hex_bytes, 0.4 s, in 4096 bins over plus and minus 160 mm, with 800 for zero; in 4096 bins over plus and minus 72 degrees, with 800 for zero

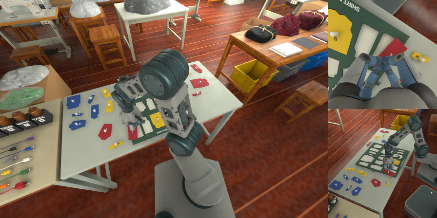R -176 661 371, 0 100 0, -99 0 -11, 2, tips 0 -10 156, 11 0 156, 0 11 156, -9 0 156. Base. Head -4 54. Camera 722, 0 81 59, 100 0 0

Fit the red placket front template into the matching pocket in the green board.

7FB8018067FF8007FAFFF8008047FD80A8008028008048017E680080C800800800800800
